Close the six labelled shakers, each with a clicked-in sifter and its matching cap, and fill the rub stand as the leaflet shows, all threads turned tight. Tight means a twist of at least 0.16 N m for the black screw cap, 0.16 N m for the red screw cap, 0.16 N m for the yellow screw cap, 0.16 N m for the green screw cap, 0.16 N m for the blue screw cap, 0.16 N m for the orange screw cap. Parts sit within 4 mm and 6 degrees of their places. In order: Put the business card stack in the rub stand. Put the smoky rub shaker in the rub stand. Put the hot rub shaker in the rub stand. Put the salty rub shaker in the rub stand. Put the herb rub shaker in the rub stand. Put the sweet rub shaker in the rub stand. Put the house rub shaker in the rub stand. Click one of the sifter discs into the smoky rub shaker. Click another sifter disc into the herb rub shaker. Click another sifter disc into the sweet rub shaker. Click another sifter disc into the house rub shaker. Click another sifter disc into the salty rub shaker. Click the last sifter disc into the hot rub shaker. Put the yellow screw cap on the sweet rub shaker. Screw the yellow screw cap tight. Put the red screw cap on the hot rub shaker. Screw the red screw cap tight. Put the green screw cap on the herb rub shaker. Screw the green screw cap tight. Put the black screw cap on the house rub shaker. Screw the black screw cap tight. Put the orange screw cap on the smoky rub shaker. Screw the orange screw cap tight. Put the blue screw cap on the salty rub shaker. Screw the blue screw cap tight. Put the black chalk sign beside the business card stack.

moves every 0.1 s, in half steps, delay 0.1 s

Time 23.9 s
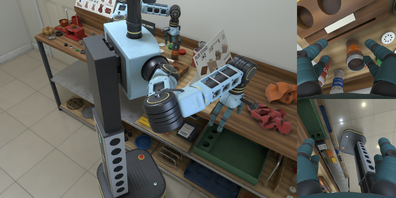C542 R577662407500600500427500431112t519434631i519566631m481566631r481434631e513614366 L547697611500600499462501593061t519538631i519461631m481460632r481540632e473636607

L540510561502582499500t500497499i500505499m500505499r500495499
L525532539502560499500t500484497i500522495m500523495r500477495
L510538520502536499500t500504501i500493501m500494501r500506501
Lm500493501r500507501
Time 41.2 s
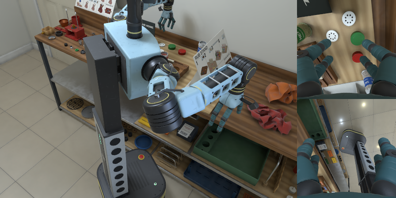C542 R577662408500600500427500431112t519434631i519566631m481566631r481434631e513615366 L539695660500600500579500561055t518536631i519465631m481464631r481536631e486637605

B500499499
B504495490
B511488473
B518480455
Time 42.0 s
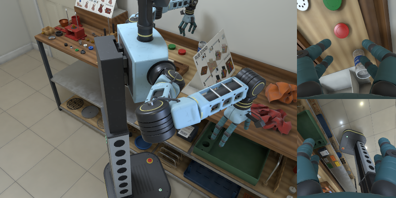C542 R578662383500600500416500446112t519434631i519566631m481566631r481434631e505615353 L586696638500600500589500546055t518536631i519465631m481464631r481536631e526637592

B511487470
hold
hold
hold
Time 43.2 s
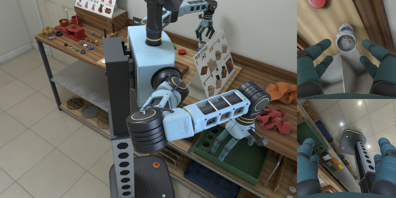C542 R575662374500600500412500452112t519434631i519566631m481566631r481434631e502615350 L601695628500600500592500539055t518536631i519465631m481464631r481536631e536637588

hold
hold
hold
E514499
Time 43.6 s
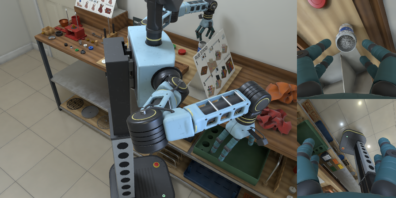C542 R575662374500600500412500452112t519434631i519566631m481566631r481434631e503615350 L601695628500600500592500539055t518536631i519465631m481464631r481536631e536637588

E540497
E570495
E588493
E584494
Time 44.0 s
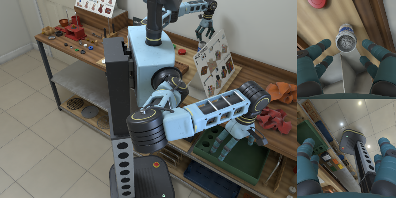C542 R575662374500600500412500452112t519434631i519566631m481566631r481434631e503615350 L601695628500600500592500539055t518536631i519465631m481464631r481536631e536637588

E558495
hold
hold
hold
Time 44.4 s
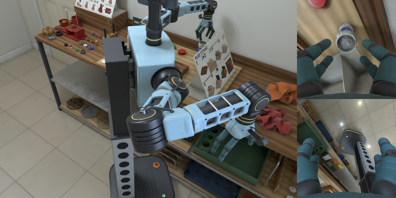C542 R575662374500600500412500452112t519434631i519566631m481566631r481434631e503615350 L601695628500600500592500539055t518536631i519465631m481464631r481536631e536637588

hold
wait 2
L497512497
L497526497
L497536497
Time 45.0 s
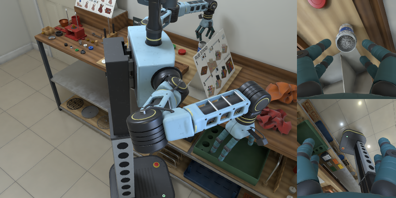C542 R575662374500600500412500452112t519434631i519566631m481566631r481434631e503615350 L601697628500600500592500539055t518536631i519465631m481464631r481536631e536638588

L499534496
L497524497
hold
hold
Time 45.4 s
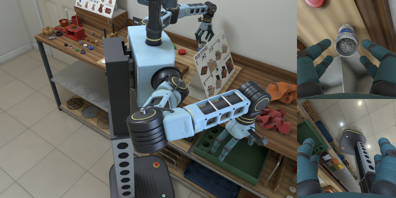C542 R575662374500600500412500452112t519434631i519566631m481566631r481434631e503615350 L601701628500600500592500539055t518536631i519465631m481464631r481536631e536640588

L498500498
hold
hold
L500510498502500500500
L500520498
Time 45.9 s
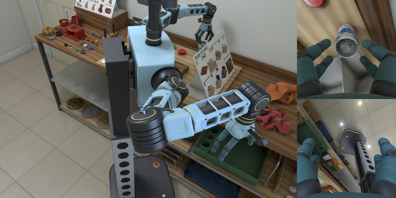C542 R575662374500600500412500452112t519434631i519566631m481566631r481434631e503615350 L601702628500600500592500539055t518536631i519465631m481464631r481536631e536640588

L498530498
L498530498
L498522498
hold
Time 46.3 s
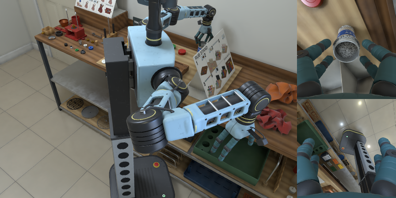C542 R575662374500600500412500452112t519434631i519566631m481566631r481434631e503615350 L601707628500600500592500539055t518536631i519465631m481464631r481536631e536642588

hold
Lt500494500i500506500m500506500r500494500
Lt500488500i500512500m500512500r500488500
Lt500488500i500512500m500512500
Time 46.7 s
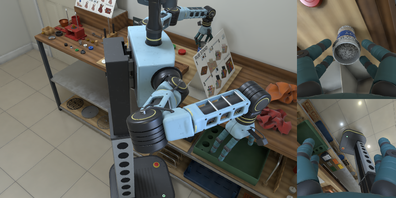C542 R575662374500600500412500452112t519434631i519566631m481566631r481434631e503615350 L601707627500600500592500539041t518528631i519471631m481471631r481529631e536642587

Lt500489500i500512500m500512500r500488500
Lt500496499i500507499m500506499r500494499
Li500506498m500506498r500495498
L498496498t500491497i500513496m500512496r500489497
L491478488500498500500t500489498i500514497m500513497r500487497
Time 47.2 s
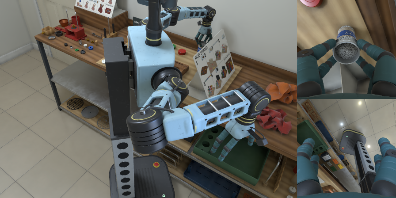C542 R575662374500600500412500452112t519434631i519566631m481566631r481434631e503615350 L601707627500600500592500539036t518526631i519474631m481475631r481525631e536642587

L483454471500494500500t500489498i500515497m500513497r500486497
L469430445500488500500t500489497i500516495m500515496r500486496
L456414422500486500500t500488496i500518494m500517495r500485495
L446410406500484500500i500519494m500518495r500484495
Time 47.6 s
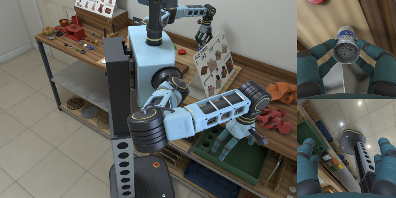C542 R575662374500600500412500452112t519434631i519566631m481566631r481434631e502615350 L599701623500600501590500543033t519524631i519475631m481476631r481523631e527638592

L442410396498482500500t500487496i500520493m500519494r500483494
L441414392498482500500i500522493m500520494r500481494
L441416392496482501500t499486496i500523492m500521493r500480493
L441416390498482502500t499485495i500524491m500522492r500479492
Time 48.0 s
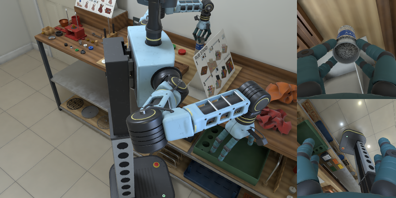C542 R575662374500600500412500452112t519434631i519566631m481566631r481434631e503615350 L591687607501600502586498551032t519524631i519475631m481476631r481523631e513635596

L439416393497482503500t499484495i500525491m500523492r500478492
L439420395498482502500t499483495i500526490m500524491r500476491
L443422400498482502500t499482494i500528489m500525490r500475490
L450434413498482502500i500529488m500526489
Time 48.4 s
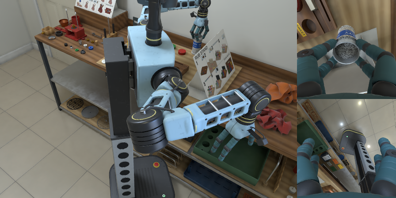C542 R575662374500600500412500452112t519434631i519566631m481566631r481434631e503615350 L582675591501600502581498559032t519523631i519475631m481477631r481523631e506634596

L460446431498482502500t499481493i500530487m500528488r500473489
L473466455
Lt499479492i500532486m500530487r500471487
Li500533485m500531486r500470486
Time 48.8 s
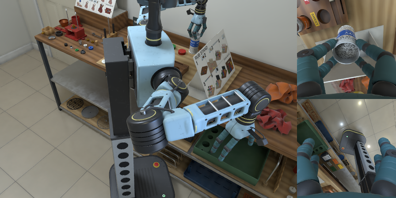C542 R575662374500600500412500452112t519434631i519566631m481566631r481434631e503615350 L576667580500600502575499566031t519523630i519476631m481477631r481523631e505633596

L495496497498498500500t499478492i501534484m501532485r501469486
Lt499477491i501535483m501533484r501468485
Li501536482m501534483r501467484
Lt499476490i501537481m501535482r501466483
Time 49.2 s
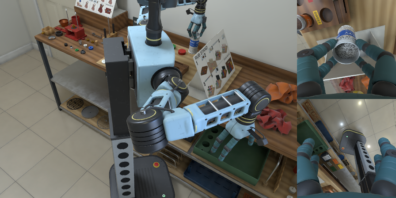C542 R575662374500600500412500452112t519434631i519566631m481566631r481434631e503615350 L576666580500600501575499567031t519523630i519476631m481477631r481523631e504633596

Lt499475490i501538480m501536481r501465482 B493501505
Lt499474489i501539479m501537480r501464481 B480504513
Li501540479m501538479r501463480 B466506523
Lt499473488i501541477m501539478r501462479 B454508530
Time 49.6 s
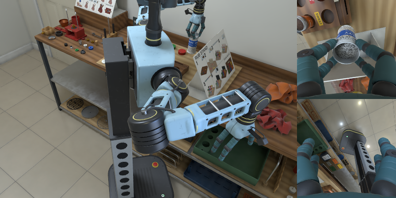C542 R574662376499600500413500450112t519434631i519566631m481566631r481434631e498615351 L570667581499600501573500568031t519523630i519476631m481477631r481523631e492633596

Lt499472488i501542477m501540477r501461478 B445509536
Lt499472487i501542475m501541476r501460477 B439510540
Lt499471486i501543474m501542475r501459476 B437510542
B439510541
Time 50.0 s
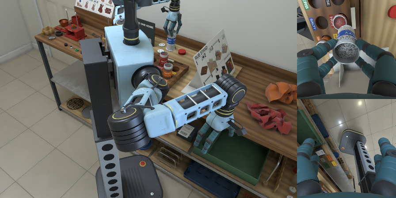C542 R557661384500600500419500441112t519434631i519566631m481566631r481434631e487615351 L531666588500600501565499576031t519523630i519476631m481477631r481523631e453633594

B445510537
B453508532
B464506524
B478504515
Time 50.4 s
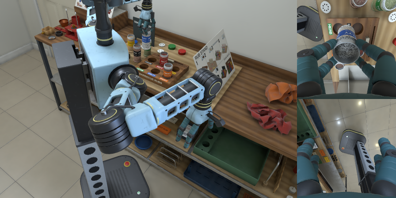C542 R543661390500600500426500433112t519434631i519566631m481566631r481434631e478615349 L496666590500600501557499582031t519523630i519476631m481477631r481522631e421633589

hold
hold
hold
hold
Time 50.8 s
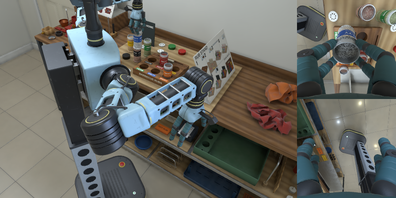C542 R542662391500600500427500432112t519434631i519566631m481566631r481434631e477615349 L491667590500600501556500583031t519523630i519476631m481477631r481522631e418633588

Li501543474m501543474r501459475
hold
hold
Lt499471487i501543474m501543474r501459475
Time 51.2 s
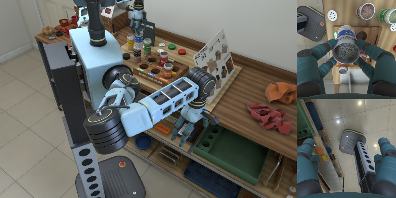C542 R541661390500600500427500432112t519434631i519566631m481566631r481434631e477615349 L491666590500600501556499583031t519523630i519476631m481477631r481522631e418633588

Li501543474m501543474r501459475
Li501543474m501543474r501459475
Li501543474m501543474r501459475
Li501543474m501543474r501459475
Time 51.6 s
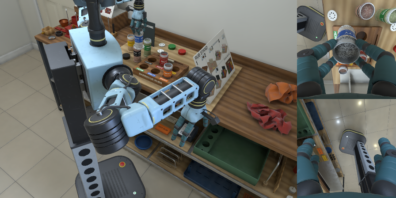C542 R542662391500600500427500432112t519434631i519566631m481566631r481434631e477615349 L491667590500600501556500583031t519523630i519476631m481477631r481522631e418633588

Li501543474m501543474r501459475
Li501543474m501543474r501459475
Li501543474m501543474r501459475 E488499
Li501543474m501543474r501459475 E462494
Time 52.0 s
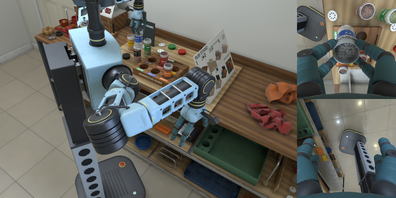C542 R541662391500600500427500432112t519434631i519566631m481566631r481434631e477615349 L491666590500600501556499583031t519523630i519476631m481477631r481522631e418633588

Li501543474m501543474r501459475 E429489
Li502543474m502543474r502459475 E401484
Li502543474m502543474r502459475 E389482
Li502543474m502543474r502459475 E398484
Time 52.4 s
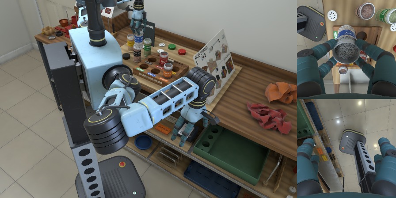C542 R541662391500600500427500432112t519434631i519566631m481566631r481434631e477615349 L491666590500600501556500583031t519523630i519476631m481477631r481522631e418633588

Li502543474m502543474r502459475 E427488
Li502543474m502543474r502459475
Li502543474m502543474r502459475
Li502543474m502543474r502459475
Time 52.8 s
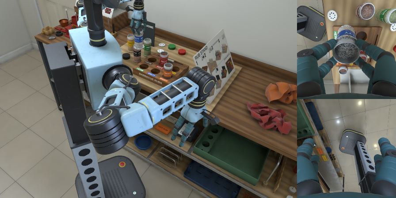C542 R542662391500600500427500432112t519434631i519566631m481566631r481434631e477615349 L491666590500600501556500583031t519523630i519476631m481477631r481522631e418633588

Li502544474m502543474r502459475
Li502544474m502543474r502459475
Li502544474m502543474r502459475
Li502544474m502543474r502459475
L510506489i502544474m502543474r502459475
L528520473i502544474m502543474r502459475
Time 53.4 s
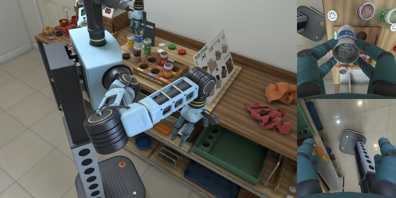C542 R541662391500600500427500432112t519434631i519566631m481566631r481434631e477615349 L491667590500600501556499583031t519523630i519476631m481477631r481522631e418633588

L550540453i502544474m502543474r502459475
L571554437i502544474m502543474r502459475
L584564427i502544474m502543474r502459475
L589570421i502544474m502543474r502459475
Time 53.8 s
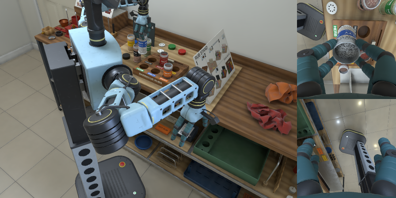C542 R541662391500600500427500432112t519434631i519566631m481566631r481434631e477615349 L503676580499600501556500583031t519523630i519476631m481477631r481522631e427633590

L587574422i502544474m502543474r502459475
L582576425i502544474m502543474r502459475
L567574438i502544474m502543474r502459475
L545568456i502544474m502543474r502459475
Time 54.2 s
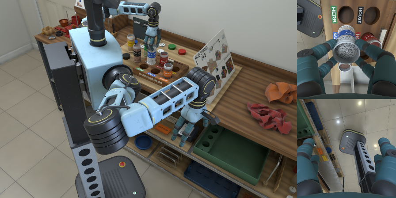C542 R542662390500600500427500432112t519434631i519566631m481566631r481434631e477615349 L514686570499600501556500583031t519523630i519476631m481477631r481522631e441636590

L526552474498500497500i502544474m502543474r502459475e529510498
Li502544474m502543474r502459475
Li502544474m502543474r502459475
Li502544474m502543474r502459475
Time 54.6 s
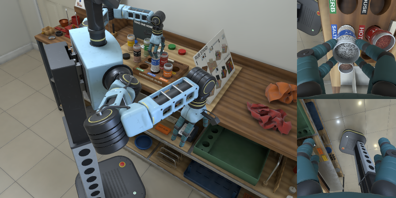C542 R542662390500600500427500432112t519434631i519566631m481566631r481434631e477615349 L518693567500600500556500583031t519523630i519476631m481477631r481522631e445637589

Li502544474m502543474r502459475
Li502544474m502543474r502459475
Li502544474m502543474r503459475
L500508500i503544474m503543474r503459475
L500520500i503544474m503543474r503459475
L500538500i503544474m503543474r503459475
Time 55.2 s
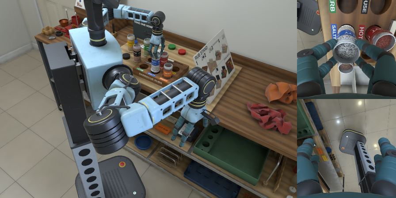C542 R542662390500600500427500432112t519434631i519566631m481566631r481434631e477615349 L518694567500600500556500583031t519523630i519476631m481477631r481522631e445637589

L500550500i503544474m503543474r503459475
L499554498i503544474m503543474r503459475
L497550499i503544474m503543474r503459475
L497536499t498472488i503544474m503543474r503459475
